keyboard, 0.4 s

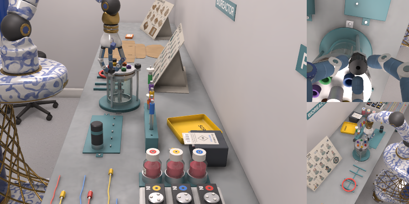R -159 468 1379, -1 100 0, -95 -1 32, 31, tips 0 -23 147, 20 12 146, -20 11 147. Base. Camera 668, 1 41 91, 100 -3 0

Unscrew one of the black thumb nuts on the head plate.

> f2 x6 thumb 0 5 0 index -4 -2 0 middle 4 -2 0
